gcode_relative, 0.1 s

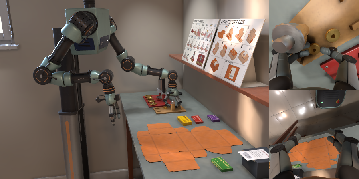R 216 -249 127, 14 0 -99, 0 100 0, 74, tips 0 -46 145, 12 45 147, -12 45 147. L 519 291 14, 0 0 -100, -90 43 0, 25, tips 0 23 129, 12 -18 131, -12 -19 131. Base. Camera 513 -1608 645, -13 96 -25, 99 13 -4

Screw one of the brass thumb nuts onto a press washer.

T1 G91 G1 X0.0 Y0.0 Z0.0 A0.0 B0.0 C0.0 S74.4
T2 G91 G1 X0.0 Y0.0 Z0.0 A0.0 B0.0 C0.0 S7.2
T2 M100 (thumb) 0.0 -2.9 -2.3
T2 M100 (index) 0.0 1.6 -1.1
T2 M100 (middle) 0.0 3.2 -1.3
